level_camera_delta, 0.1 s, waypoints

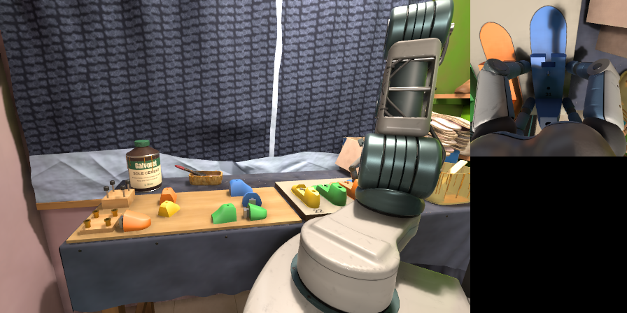R 478 280 679, 0 100 -1, 81 0 -59, 93, tips 0 -57 157, 56 0 157, 0 55 157, -54 0 157. Base. Camera 324, 0 25 97, 100 -1 0

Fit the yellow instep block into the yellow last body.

R500480500501499499499t500501501i500500501m500500500r499500500 B501500500
